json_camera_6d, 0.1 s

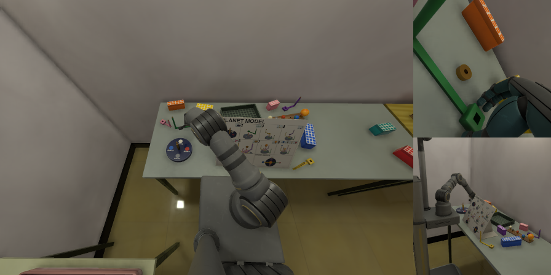R -72 -88 910, 20 48 85, -16 -84 51, 42, tips 13 12 104, 18 66 105, 3 67 105. Base. Camera 752, 0 -52 -86
{"arm": {"position": [-0.072, -0.088, 0.910], "rotation": [-0.966, 0.240, 0.096, -0.158, -0.842, 0.515], "gripper": 0.042, "thumb": [0.013, 0.012, 0.104], "index": [0.018, 0.066, 0.105], "middle": [0.003, 0.067, 0.105]}, "base": [0.000, 0.000, 0.000]}

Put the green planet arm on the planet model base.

{"arm": {"position": [-0.073, -0.087, 0.911], "rotation": [-0.966, 0.241, 0.096, -0.159, -0.842, 0.515], "gripper": 0.032, "thumb": [0.013, 0.017, 0.104], "index": [0.018, 0.061, 0.105], "middle": [0.003, 0.062, 0.105]}, "base": [0.000, 0.000, 0.000]}
